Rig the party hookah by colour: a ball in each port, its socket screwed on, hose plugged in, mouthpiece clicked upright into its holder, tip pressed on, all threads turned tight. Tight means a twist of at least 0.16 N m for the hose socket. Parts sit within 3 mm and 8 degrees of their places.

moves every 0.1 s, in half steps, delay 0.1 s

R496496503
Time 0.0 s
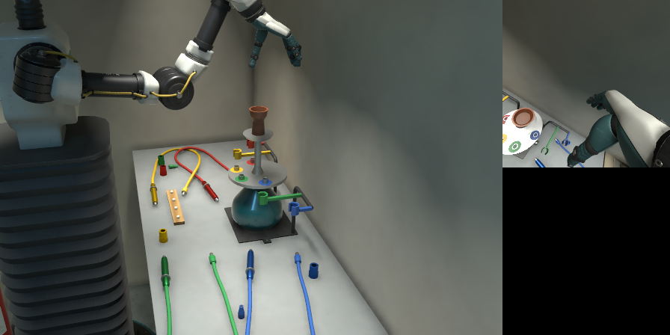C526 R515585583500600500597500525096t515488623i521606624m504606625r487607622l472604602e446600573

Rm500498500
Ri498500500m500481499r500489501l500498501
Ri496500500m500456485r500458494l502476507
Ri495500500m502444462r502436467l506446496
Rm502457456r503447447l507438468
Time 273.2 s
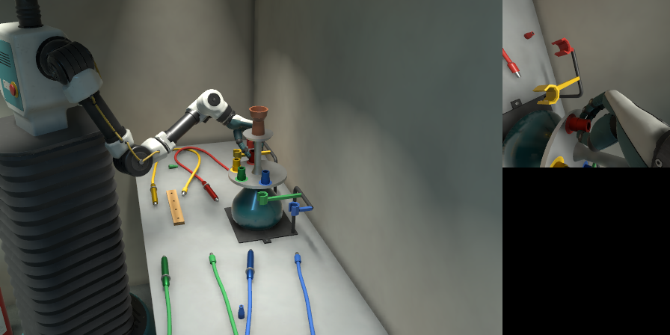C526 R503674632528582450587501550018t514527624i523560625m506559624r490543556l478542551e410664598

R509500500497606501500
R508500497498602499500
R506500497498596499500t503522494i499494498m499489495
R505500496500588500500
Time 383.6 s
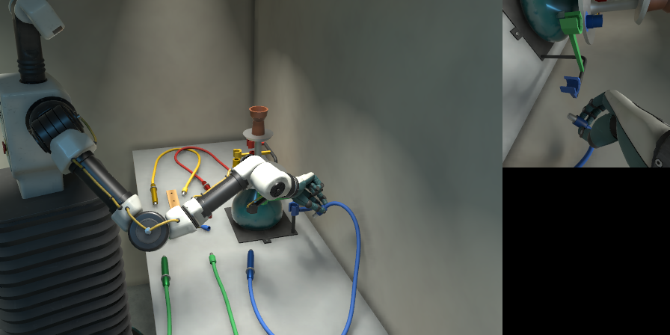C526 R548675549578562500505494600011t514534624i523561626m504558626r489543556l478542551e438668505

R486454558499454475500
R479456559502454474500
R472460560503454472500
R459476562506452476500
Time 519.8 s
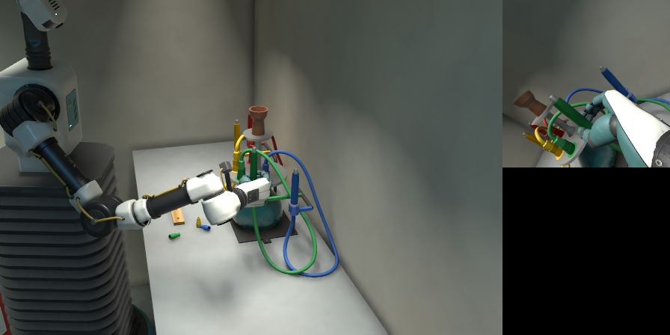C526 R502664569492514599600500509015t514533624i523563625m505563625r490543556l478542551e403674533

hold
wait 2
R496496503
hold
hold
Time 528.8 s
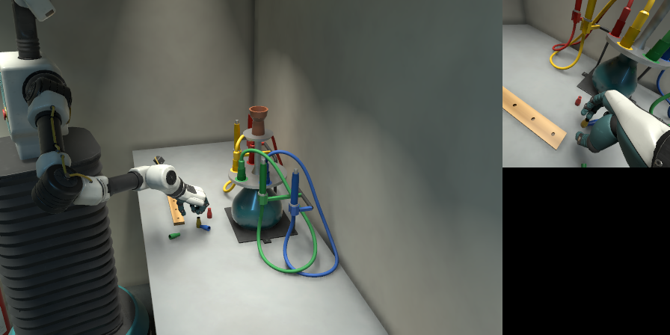C526 R451714605487595528591500542032t515523624i523571625m507571626r490541566l478539560e380650525

hold
hold
hold
hold
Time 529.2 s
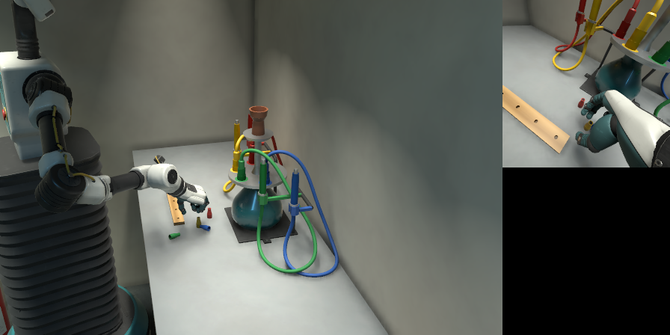C526 R451714606487595528591500542032t515523624i523571625m507571626r490541566l478539560e380650526

hold
hold
hold
hold
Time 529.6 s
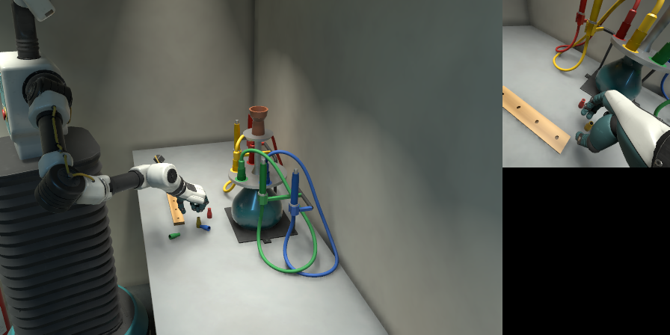C526 R451714607487595528591500542032t515523624i523571625m507571626r490541566l478539560e380650526

R515482510498502499500
R534468517497506496500
R558478519497506496500
R568502517496504498500
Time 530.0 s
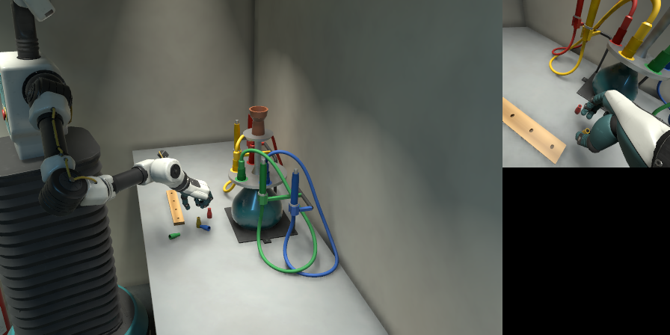C526 R456710609489596528592499540032t515523624i523571625m507571626r490541566l478539560e381654528

R557518529500498500500
R537520537503494504500
R515512528503494504500
R503502511
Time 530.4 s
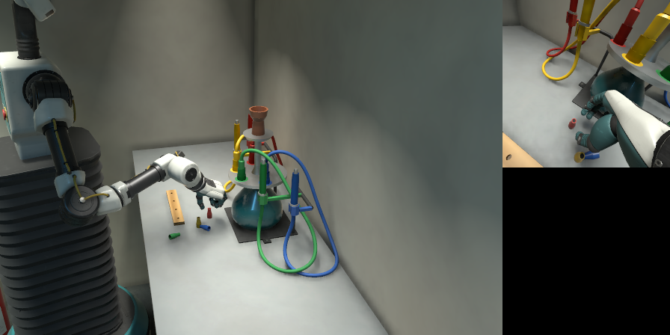C526 R467714614487595528591500542032t515523624i523571625m507571626r490541566l478539560e382674546

hold
hold
hold
hold
R498496504
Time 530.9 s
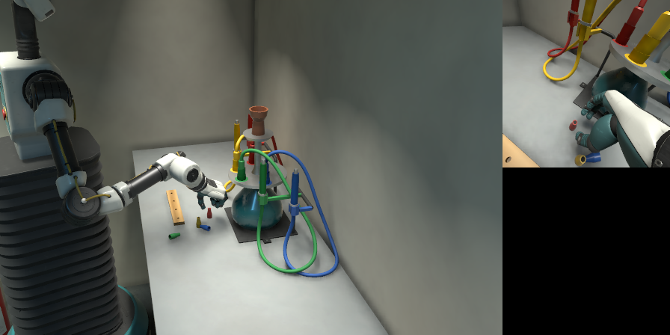C526 R467714615487595528591500542032t515523624i523571625m507571626r490541566l478539560e383676548

hold
hold
hold
R498512508
R498530517
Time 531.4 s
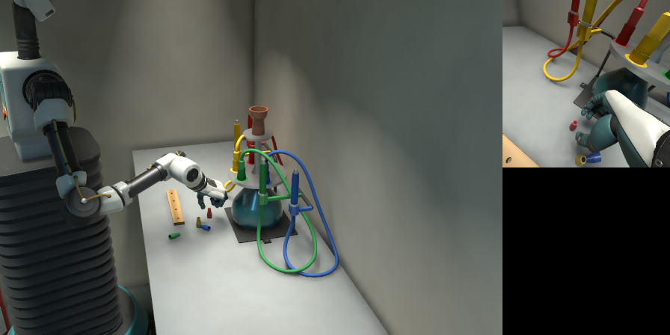C526 R467714615487595528591500542032t515523624i523571625m507571626r490541566l478539560e383676548

R499538520
R498534517
R496532512
R494528511
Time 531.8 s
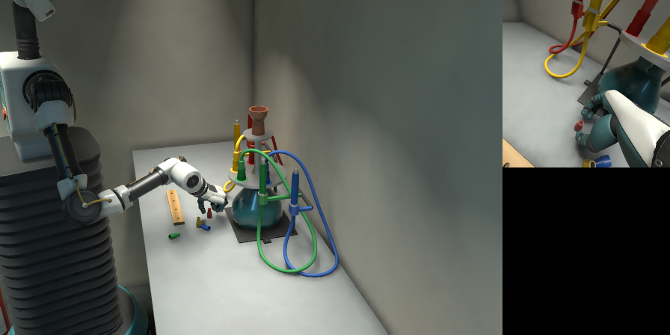C526 R467721618486595528591500542032t515523624i523571625m507571626r490541566l478539560e380683556

R495516506
hold
hold
hold
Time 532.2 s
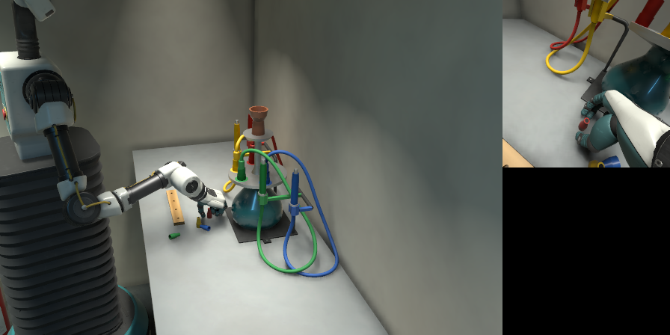C526 R466725619487595528591500542032t515523624i523571625m507571626r490541566l478539560e378685559

Rt500505500i500495500m500494500
hold
Rt500505500i500495500m500494500
Rt500504500i500495500m500494500
Rt500504500i500495500m500494500
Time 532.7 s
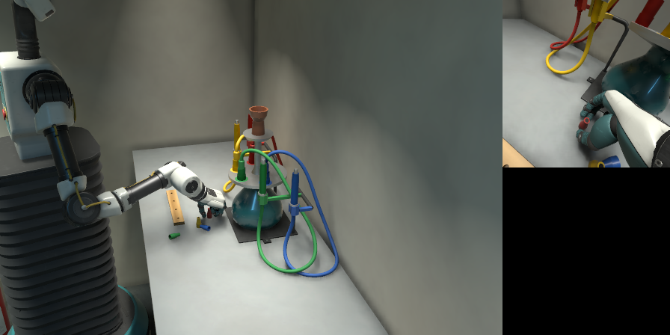C526 R466725619487595528591500542023t515528624i523566625m507565626r490541566l478539560e378685559

Rt500504500i500495500m499494500
Rt500504500i500495500m499494500
Rt500505500i500495500m500494500
Rt500499500i500495500m500499499
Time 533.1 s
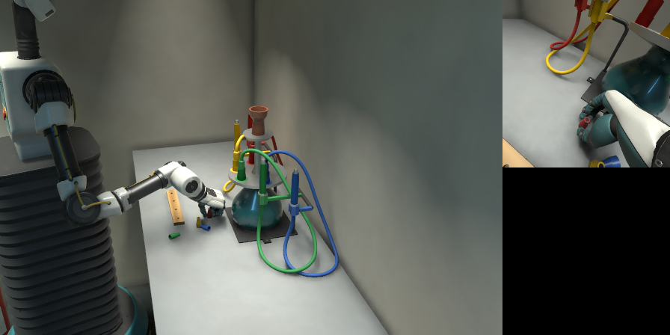C526 R466725619487595528591500542013t515532625i523560626m506560626r490541566l478539560e378685559

Rt500502500i500498500m500498499
Rt500510497i499497498m499495497r500500499l501500499
Rt501519494i499494497m499491496r500500497l501500497
R499496502t502523491i498491496m499489495
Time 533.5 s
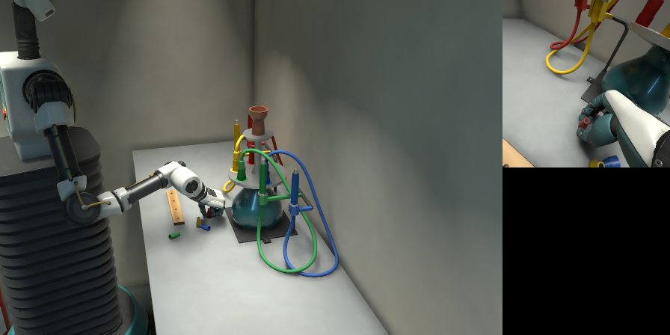C526 R466725619487595528591500542012t515531625i524557626m506558626r490541566l478539560e378685559

R499482502r500500497
R498462504t501520493r500500497l501501497
R497440514502500501500t501518493i498490496
R494428529505498503500r499500497
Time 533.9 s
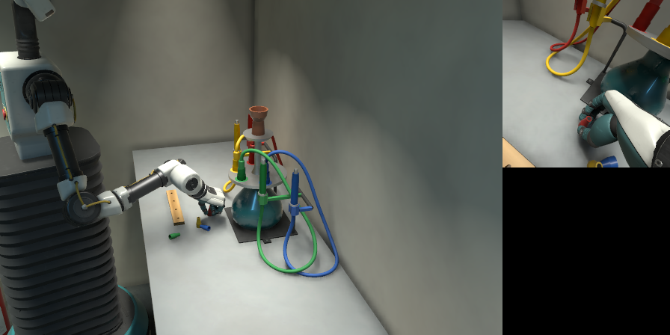C526 R466722619487595528591500542008t516535624i523558625m505558626r491541562l479539557e379684558

R493432557512496504500r499500497l500500498
R494442582517494506500
R496444595521492507500t500519493r500501497l500500498
R500438592521490502500
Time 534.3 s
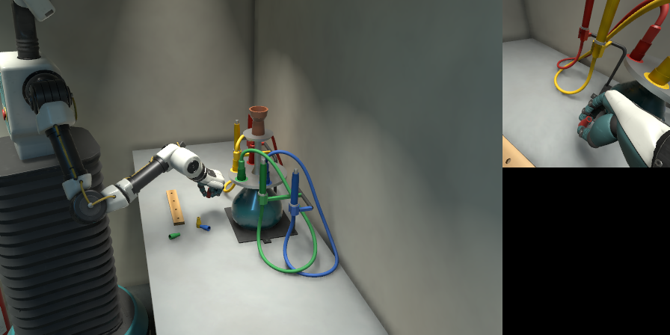C526 R465709630483592535590500544008t516534624i523557625m505558625r490540559l479540554e384685563

R500432588522488500500
R498430587522488500500r500501498l500501499
R495428583521488499500
R494426582521488498500
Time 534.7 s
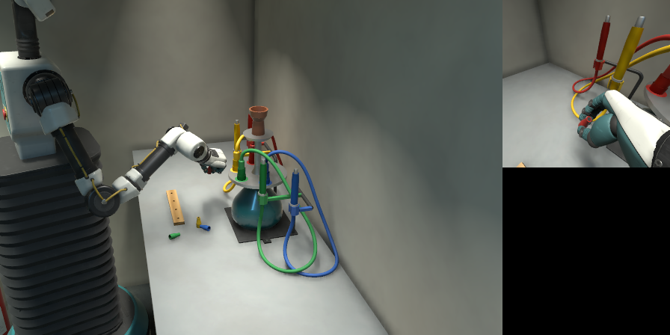C526 R464695649478585547586493551008t516534624i523557625m505558625r490541557l479540552e389689579

R495422579521488498500
R501418572522488496500r500501499l500501499
R513416567522488491500
R525414565520490488500
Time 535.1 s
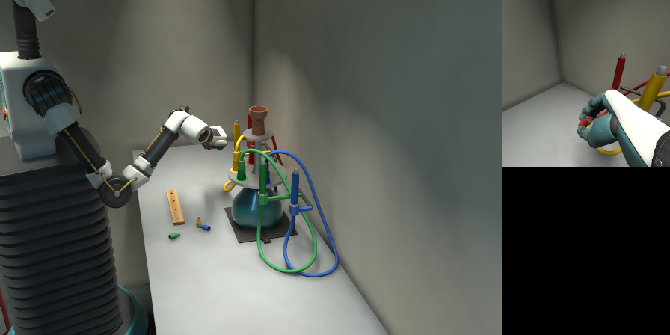C526 R464679666475578558581484557008t516534624i523557625m505558625r490542556l478541551e395688594

R539416560515490488500
R550420551508490488500t499518493
R570438534495492488500
R589456515481494488500
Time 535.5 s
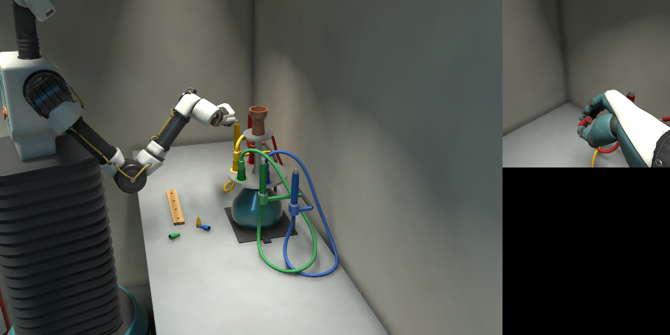C526 R472662679476573564574471560008t516534624i523557625m505558625r490543555l478542551e405680607

R601464496470494489500
R600460482463494490500
R582450472461490493500
R566442464462486496500
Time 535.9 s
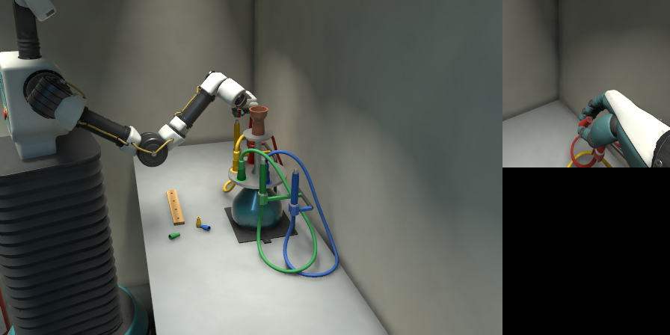C526 R492655679479585548568478569008t515534624i523557625m505558625r490542555l478542550e422660617

R544438462465484498500
R525434461469484500500
R508450468479488502500
R498472486490494502500
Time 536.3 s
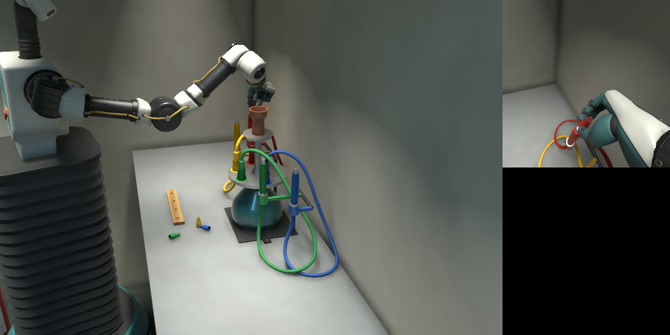C526 R503643670476594523560496580008t515534624i523557625m505558626r490543555l478542550e432633623

hold
hold
hold
hold
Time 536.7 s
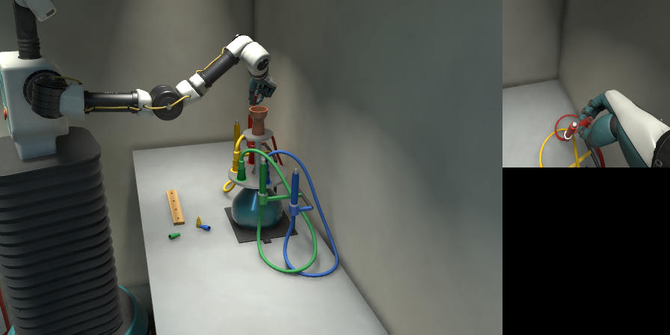C526 R504640668474595518558500582008t515534624i523557625m505558626r490543555l478542550e433627624

hold
R493496501
hold
hold
R495498502499500497500
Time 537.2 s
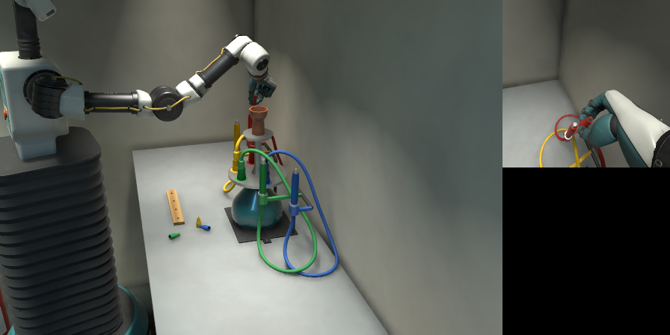C526 R503640668474595518558500582008t515534624i523557625m505558626r490543555l478542550e433628624

R487510511497500485500
R480522521493500474500
R480528521493500474500
R485524515494500481500
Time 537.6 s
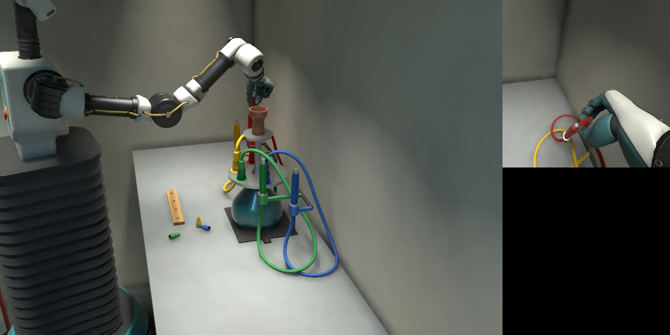C526 R502643670484597516557497582008t515534624i523557625m505558626r490543555l478542550e430636625

R490520506
R495516502
hold
hold
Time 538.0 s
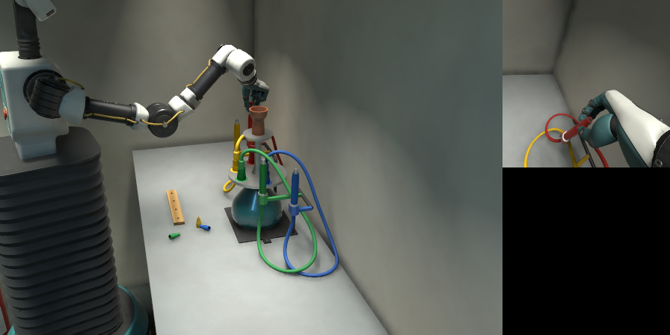C526 R501648672492599513557494582008t515534624i523557625m505558626r490543555l478542550e427643627

hold
R495504504t500521492i498489496m500487493
R495510506t501525490i498487495m500485492
R494516503t501526490
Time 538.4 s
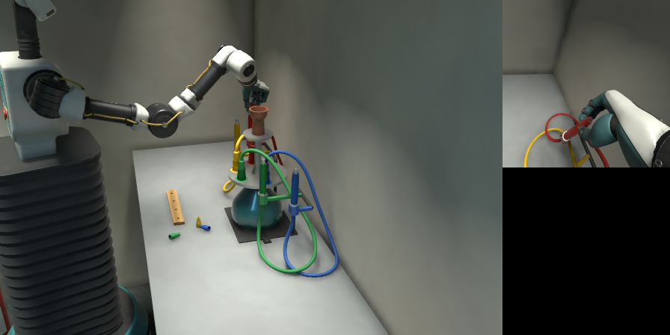C526 R501649672492599513557494582008t515534624i523557625m505558626r490543555l478542550e427643627

R495520502
R497526501
R497526501
R497526501
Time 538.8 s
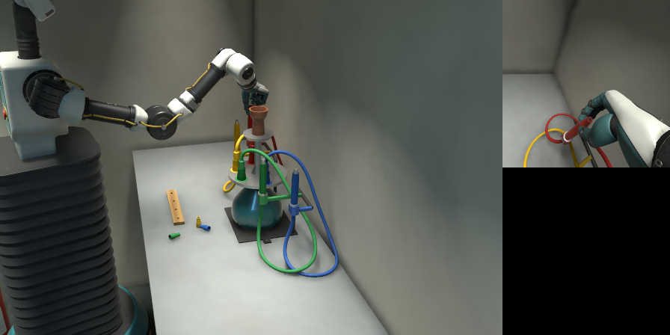C526 R500651673492599514557493582007t515535624i524555624m506558625r490543555l478542550e426645627

R497524501t504527488m500485493
R498512499
R497502501
R497500501
